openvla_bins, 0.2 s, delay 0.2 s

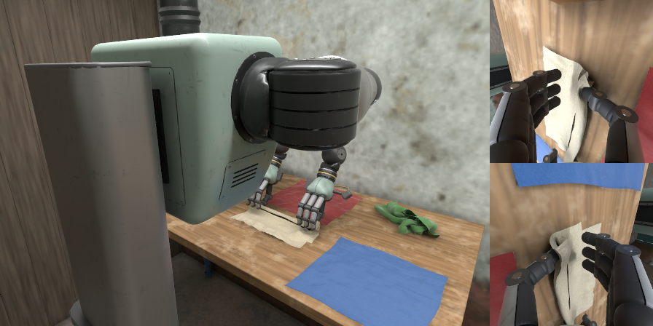R 202 188 949, -36 92 -15, -54 -34 -77, 30, tips 0 -25 145, 23 23 147, 0 23 147, -23 23 147. L 45 145 1083, -35 92 -14, 54 33 77, 30, tips 0 25 145, 23 -23 146, 0 -23 147, -23 -23 147. Base. Camera 520, -2 -95 -32

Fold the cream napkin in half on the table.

132 124 132 128 128 128 73 128 126 128 128 129 128 128 129 128 128 129 128 132 124 133 128 128 128 73 128 129 128 128 126 128 128 127 128 128 127 128 128 128 128
